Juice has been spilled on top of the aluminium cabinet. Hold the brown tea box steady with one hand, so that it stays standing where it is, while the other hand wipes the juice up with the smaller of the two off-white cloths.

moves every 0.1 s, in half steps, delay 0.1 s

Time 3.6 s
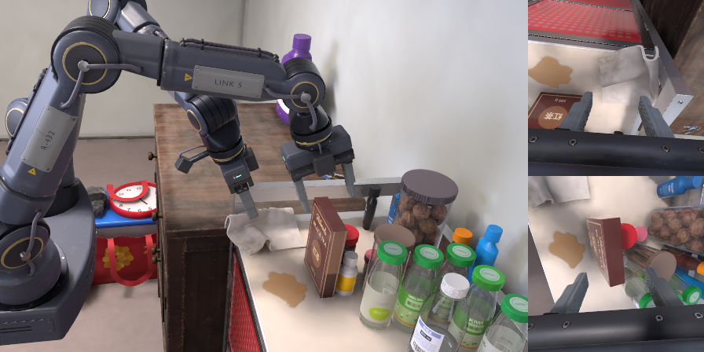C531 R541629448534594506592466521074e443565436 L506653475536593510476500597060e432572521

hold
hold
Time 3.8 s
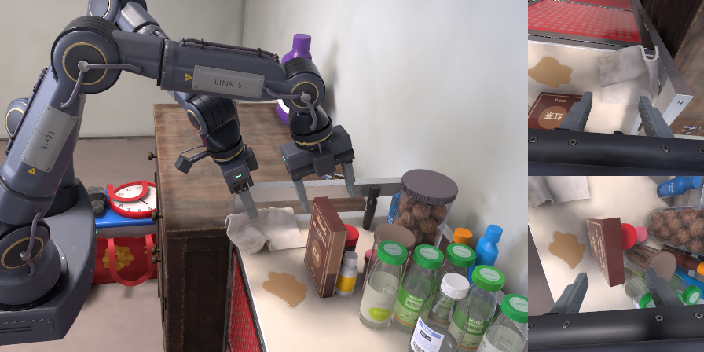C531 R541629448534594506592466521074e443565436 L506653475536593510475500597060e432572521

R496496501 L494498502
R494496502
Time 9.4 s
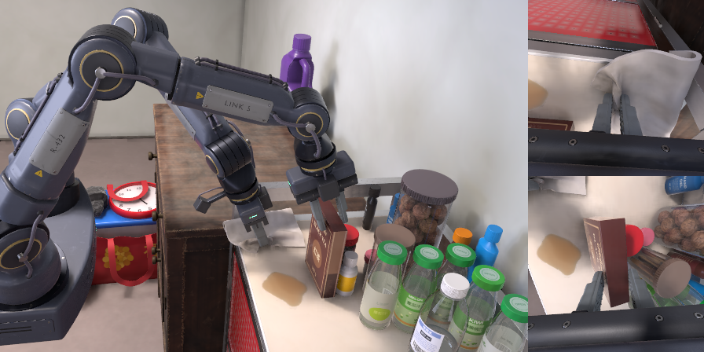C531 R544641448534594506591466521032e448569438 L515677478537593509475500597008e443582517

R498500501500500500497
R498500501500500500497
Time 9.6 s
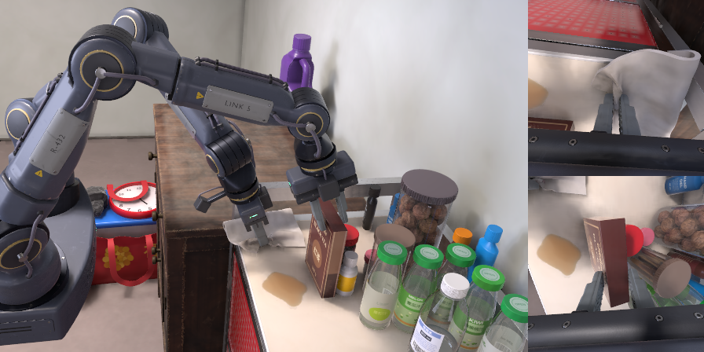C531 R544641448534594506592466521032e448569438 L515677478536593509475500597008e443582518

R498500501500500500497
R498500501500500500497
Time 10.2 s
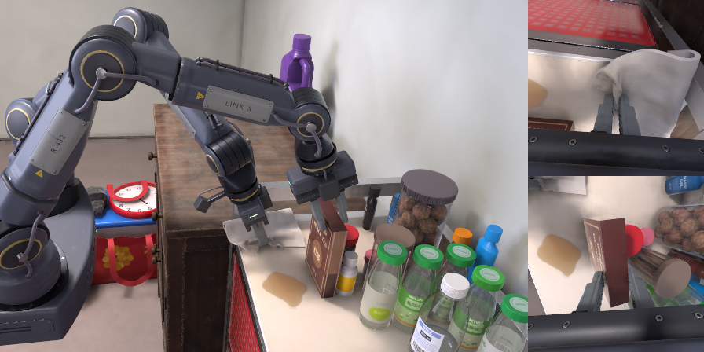C531 R544641448533594506592466522032e448569438 L515677478536593509475500597008e443582518

R496500501500500500497 L499492496
L500482489502502499500
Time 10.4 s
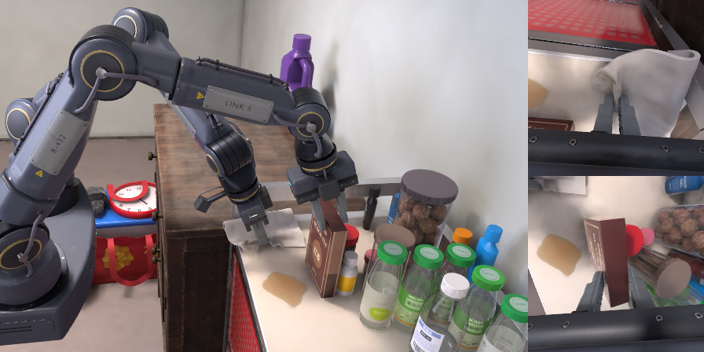C531 R544641448533594506592466522032e448569438 L515676477536593509475500597007e443582517

L503472480501504497500
L507472468501510496500
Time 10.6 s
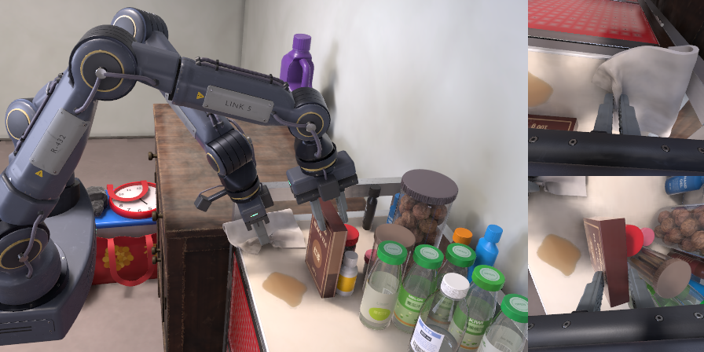C531 R544641448533594506592466522032e448569438 L516673475537592509477500597007e443582516

L515482458501518491500
L518494451502524489500
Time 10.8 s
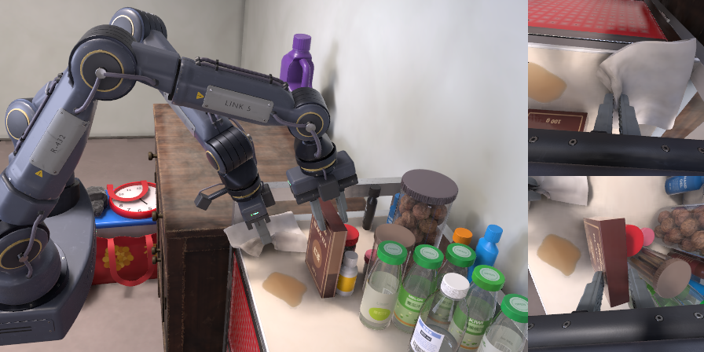C531 R544641448534594506592466521032e448569438 L517671471540591507483500598007e443582515

L517498449500526489500
L515500458501522491500
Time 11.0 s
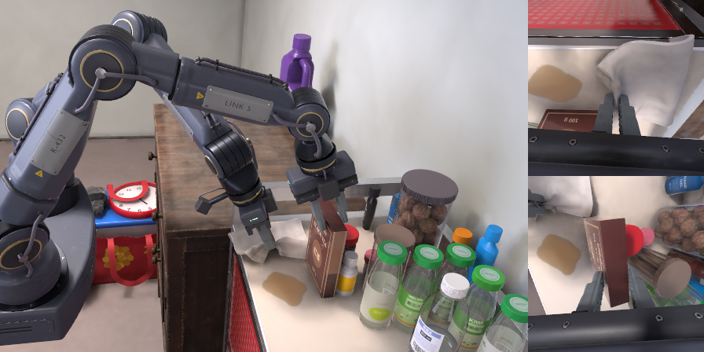C531 R544641448534594506592466521032e448569438 L520671465544590504492500600007e444584512

L511500472501516491500
L505500485
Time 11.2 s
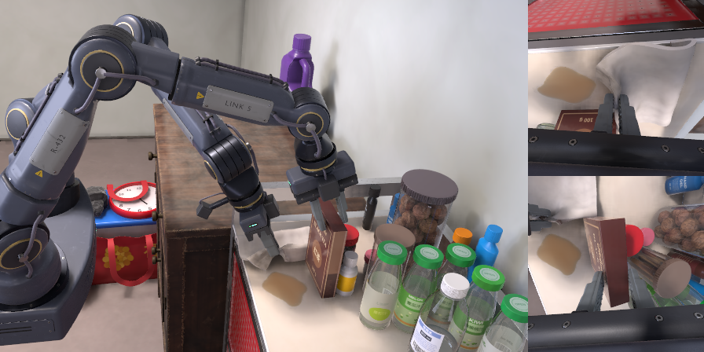C531 R544641448533594506592466521032e448569438 L521672462547588501498499600007e444584511

hold
hold
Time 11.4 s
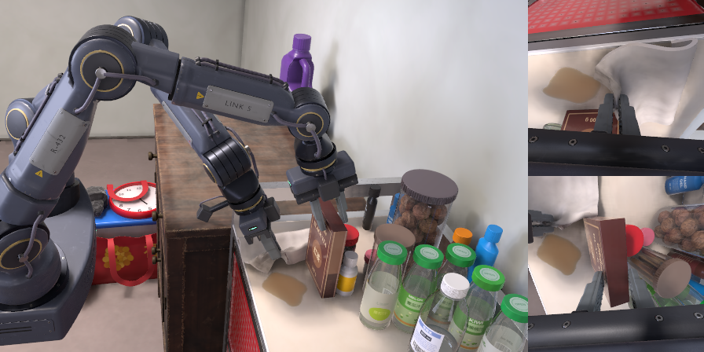C531 R544641448534594506592466522032e448569438 L522672461548588501499499600007e444585510

L496498501500502500500
hold
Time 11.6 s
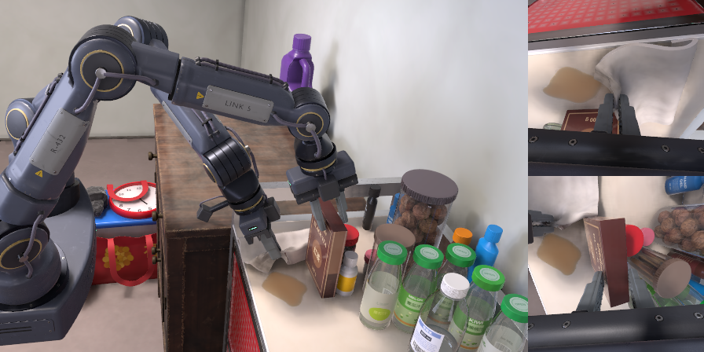C531 R544641448534594506592466521032e448569438 L521672461547588501499499600007e444585511

hold
L499504496
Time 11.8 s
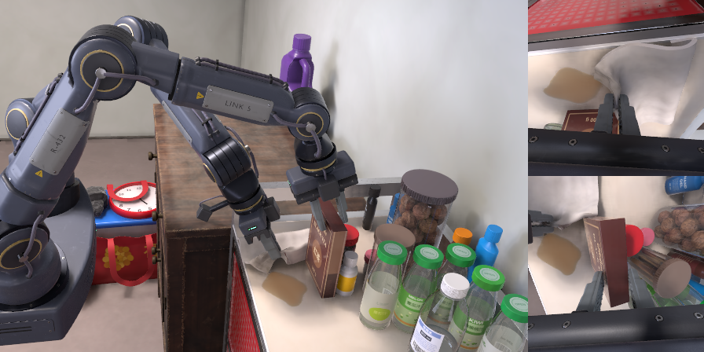C531 R544641448534594506592466521032e448569438 L521672461547588501500499600007e444584511

L502510487
L504518475
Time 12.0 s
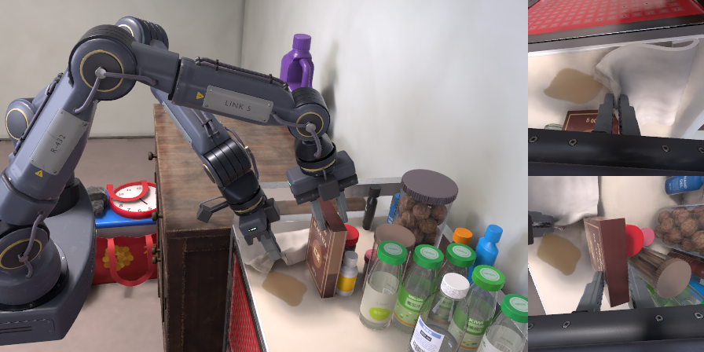C531 R544641448534594506592466521032e448569438 L522673460547588501500499600007e445586509

L506522464
L509518450499500496500
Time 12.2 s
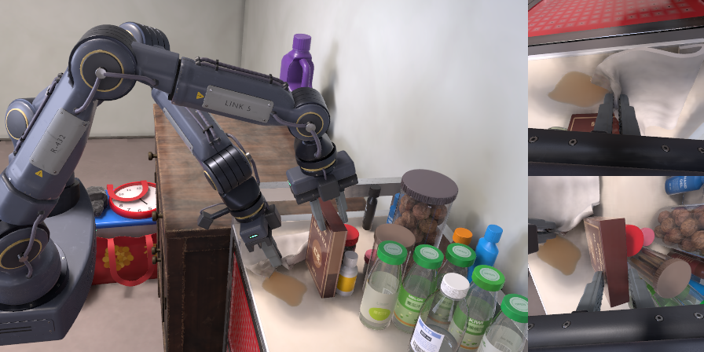C531 R544641448533594506592466521032e448569438 L523675456547588501500499600007e446588506

L512510440
L513504431498502494500
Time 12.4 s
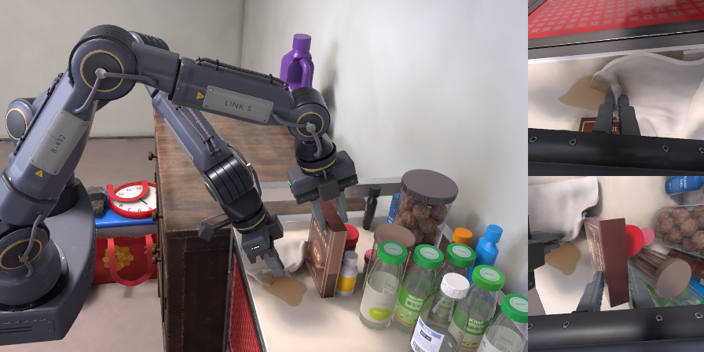C531 R544641448534594506592466521032e448569438 L524676450549587501499500600007e447592501

L514502429500502494500
R498500501500500500497 L514502427500502494500
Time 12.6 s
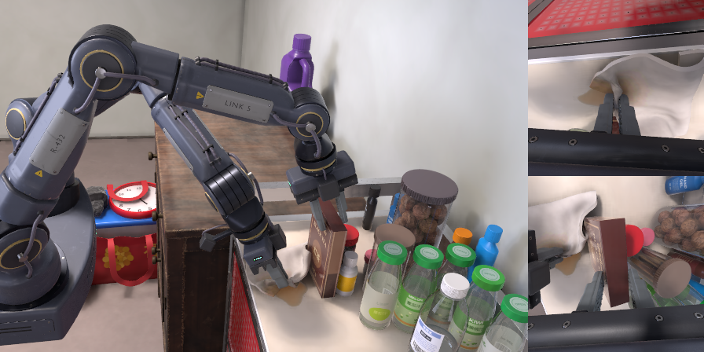C531 R544641448534594506592466521032e448569438 L526676442551586500500500600007e447595495

R499500503500500500497 L512504428
R499500503500500500497 L500502441499502496500e503538461
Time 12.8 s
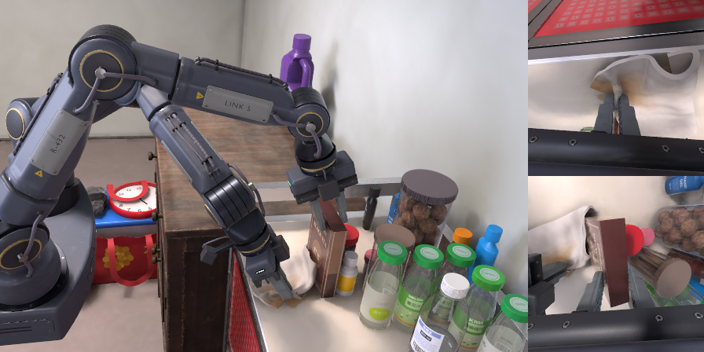C531 R544641448533594506592466521032e448569438 L528676434552585500500500600007e448600489

R498500501500500500497 L482502457e495516476
R498500501499500498497 L465502487e490486497
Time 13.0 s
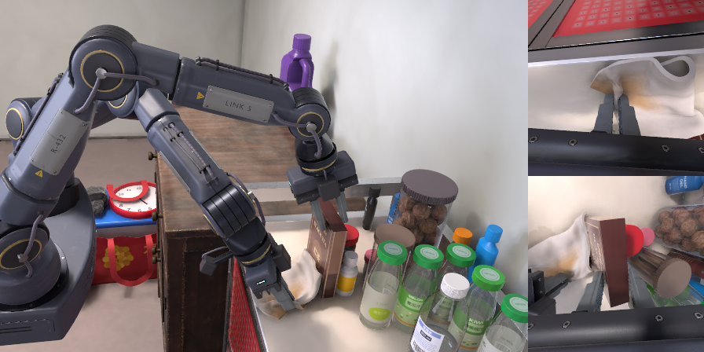C531 R544641448533594506592466521032e448569438 L526676429553585500500500600007e447602487

R498500501499500498497 L456504518
R499500503500500500497 L457504550499500504500
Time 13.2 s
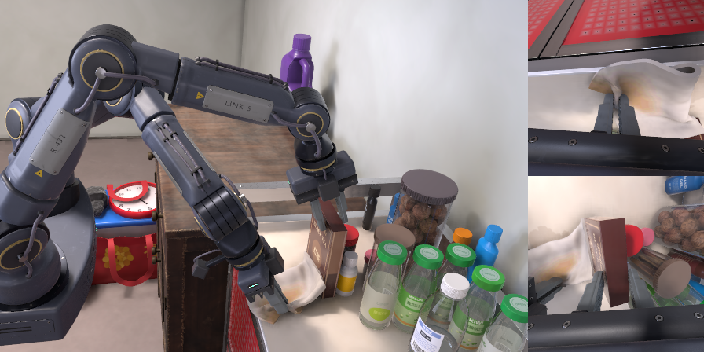C531 R544641448534594506592466521032e448569438 L522676430553585500500500600007e445598488

L467504567500500506500
L478504578501500508500
